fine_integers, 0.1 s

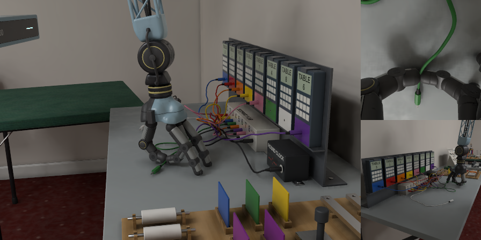R 620 -156 9, 7 -3 -100, 91 -41 7, 0, tips 0 -12 158, 30 99 174, 0 7 159, -30 100 174. Base. Camera 705 -1193 411, -5 96 -27, 100 4 -3
61982,-15632,883,25845,16769,630,0,0,-1178,15752,3034,9894,17419,0,692,15941,-3034,9991,17394,0,0,0

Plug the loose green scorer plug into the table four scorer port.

62024,-15571,543,25887,16951,521,1460,0,-2104,15800,3034,12310,15806,0,1884,15994,-3034,11987,16094,17,0,6
